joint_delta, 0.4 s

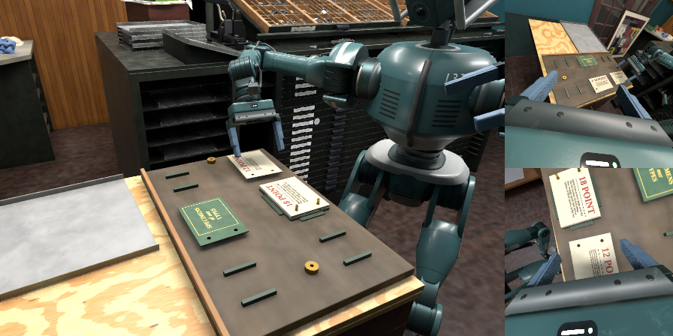R joints 87 102 -81 131 -69 64 -32, 339 -313 113, 31 46 -83, 84 -54 1, 110. L joints 68 45 -25 116 -82 76 8, 439 106 336, 37 -83 -42, -88 -45 13, 110. Torso joints 254. Base. Camera 1039 116 490, -74 -48 -47, -55 84 2

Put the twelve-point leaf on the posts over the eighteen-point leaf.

R497507497498501501490500 L499500500501499500500500 B500500500
